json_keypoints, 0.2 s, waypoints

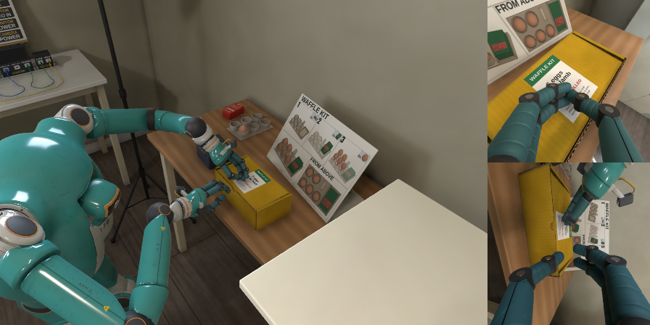R 499 38 150, 74 61 -30, 27 14 95, 13, tips 0 -16 145, 12 15 147, -12 15 146. L 573 153 113, 63 -32 -70, -45 -89 0, 0, tips 0 4 143, 12 -4 145, -12 -4 145. Base. Camera 484 -768 916, 8 78 -62, 99 -10 0
{"right": {"points": [410.1, -34.9, 186.0, 494.1, 35.4, 134.2, 503.1, 40.1, 165.8], "thumb": [0.0, -15.7, 145.4], "index": [11.5, 14.6, 146.7], "middle": [-11.5, 14.6, 146.3]}, "left": {"points": [497.0, 191.9, 197.0, 568.6, 144.5, 112.6, 577.6, 162.4, 112.7], "thumb": [0.0, 3.9, 143.4], "index": [11.5, -4.4, 145.2], "middle": [-11.5, -4.2, 144.7]}, "base": [0.0, 0.0, 0.000]}

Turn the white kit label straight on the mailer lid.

{"right": {"points": [410.3, -34.8, 185.9, 494.3, 35.5, 134.1, 503.3, 40.1, 165.6], "thumb": [0.0, -15.0, 144.7], "index": [11.5, 14.7, 146.7], "middle": [-11.5, 14.4, 146.3]}, "left": {"points": [483.7, 184.7, 192.9, 554.3, 137.3, 107.6, 563.4, 155.1, 107.6], "thumb": [0.0, 2.5, 142.9], "index": [11.5, -3.4, 145.2], "middle": [-11.5, -2.2, 144.8]}}
